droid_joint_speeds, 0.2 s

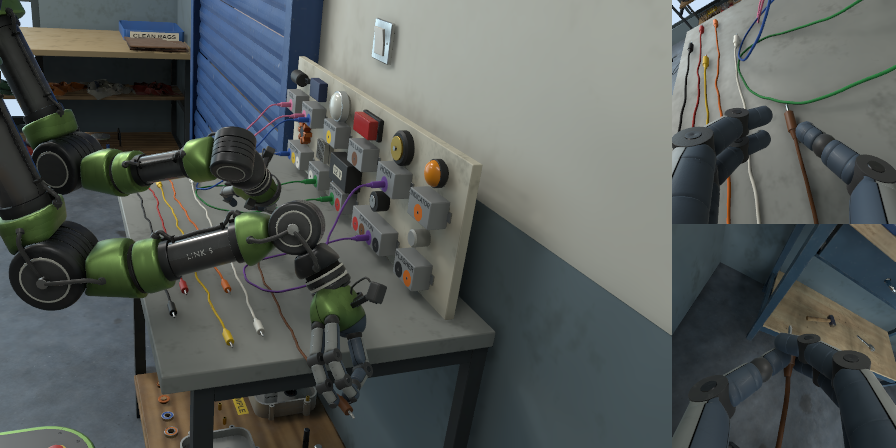R joints 19 13 98 -20 -76 115, 538 -541 39, -15 -82 -56, -83 -21 52, 0, tips 0 -3 142, 12 1 144, -12 14 148. L joints -38 22 88 -45 -94 161, 547 68 59, 1 82 -57, 87 -29 -40, 20, tips 0 19 145, 12 -18 147, -12 -18 147. Torso joints 547. Base. Camera 229 -1190 580, 35 85 -39, 93 -34 9

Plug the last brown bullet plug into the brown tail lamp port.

[0.29, 0.15, -0.21, 0.17, 0.15, -0.25, 1.00, 0.000, 0.000, 0.000, 0.000, 0.000, 0.000, 0.000, 0.000, 0.000, -0.17, 0.14, -0.30, -0.01, 0.08, 0.13, 0.84, 0.000, 0.000, 0.000, 0.000, 0.000, 0.000, 0.000, 0.000, 0.000, 0.000, 0.000, 0.000, 0.00]
